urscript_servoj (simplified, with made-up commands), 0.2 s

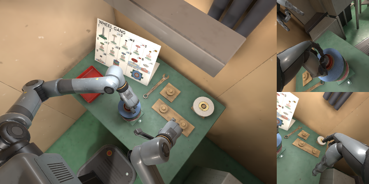R joints 29 42 -42 134 21 -99 63, 494 -98 311, 1 0 -100, 100 0 1, 71, tips 17 -13 122, 29 105 124, 6 44 75, -13 40 66. L joints 22 49 -31 114 80 -75 -46, 476 132 185, 1 2 -100, 2 100 2, 14, tips 17 -25 107, 26 -68 108, 6 -43 74, -13 -40 66. Torso joints 811. Base. Camera 352 -91 1076, 22 26 -94, 72 -69 -2
right: servoj([0.5043, 0.7304, -0.7253, 2.3423, 0.3613, -1.7270, 1.1050])
right: rq_move(66)
right: set_thumb([0.017, -0.013, 0.122])
right: set_index([0.029, 0.105, 0.124])
right: set_middle([0.006, 0.044, 0.075])
right: set_ring([-0.013, 0.040, 0.066])
left: servoj([0.3864, 0.8544, -0.5470, 1.9927, 1.3917, -1.3094, -0.8085])
left: rq_move(219)
left: set_thumb([0.017, -0.025, 0.107])
left: set_index([0.026, -0.068, 0.108])
left: set_middle([0.006, -0.043, 0.074])
left: set_ring([-0.013, -0.040, 0.066])
set_torso([0.811])
set_base([0.000, 0.000, 0.0000])

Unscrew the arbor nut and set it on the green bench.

right: servoj([0.5038, 0.7306, -0.7243, 2.3428, 0.3626, -1.7273, 1.1045])
right: rq_move(67)
right: set_index([0.029, 0.105, 0.123])
left: servoj([0.5691, 0.7966, -0.6278, 1.8075, 1.5970, -1.5504, -1.2467])
left: rq_move(223)
left: set_thumb([0.017, -0.027, 0.107])
left: set_index([0.026, -0.066, 0.108])
left: set_middle([0.006, -0.044, 0.074])
